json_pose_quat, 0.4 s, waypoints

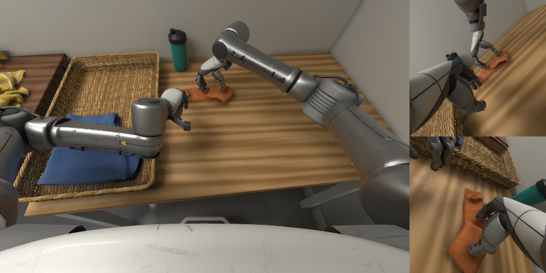R 696 -31 825, -7 -20 -98, 33 92 -21, 70, tips 12 8 134, 25 94 135, 7 94 135, -11 94 132. L 535 84 863, 25 -5 -97, -95 19 -26, 38, tips 14 -23 134, 25 -77 135, 7 -78 135, -11 -78 132. Base. Head 0 58. Camera 125 1 1361, 52 0 -85, 0 -100 0
{"right": {"position": [0.696, -0.031, 0.825], "rotation": [0.017, -0.171, -0.979, 0.106], "gripper": 0.070, "thumb": [0.012, 0.008, 0.134], "index": [0.025, 0.094, 0.135], "middle": [0.007, 0.094, 0.135], "ring": [-0.011, 0.094, 0.132]}, "left": {"position": [0.535, 0.084, 0.863], "rotation": [0.082, -0.626, 0.769, -0.102], "gripper": 0.038, "thumb": [0.014, -0.023, 0.134], "index": [0.025, -0.077, 0.135], "middle": [0.007, -0.078, 0.135], "ring": [-0.011, -0.078, 0.132]}, "base": [0.000, 0.000, 0.000], "head": [0.002, 1.014]}

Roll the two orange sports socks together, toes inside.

{"right": {"position": [0.694, -0.034, 0.833], "rotation": [0.011, -0.176, -0.982, 0.072], "gripper": 0.089, "thumb": [0.009, -0.003, 0.134], "index": [0.025, 0.105, 0.135], "middle": [0.007, 0.105, 0.135], "ring": [-0.011, 0.105, 0.132]}, "left": {"index": [0.025, -0.078, 0.135], "middle": [0.006, -0.077, 0.135]}}
